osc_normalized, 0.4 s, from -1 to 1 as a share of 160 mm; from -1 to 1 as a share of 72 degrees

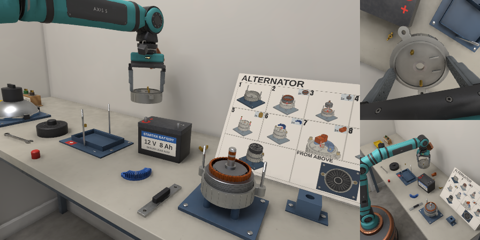R 720 52 190, 0 1 -100, -82 58 0, 96. Base. Camera 214 -583 318, 71 65 -29, 69 -72 5

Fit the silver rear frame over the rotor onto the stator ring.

[-0.159, -0.555, 0.051, -0.006, 0.001, 0.138, -0.57, 0.000, 0.000, 0.000]
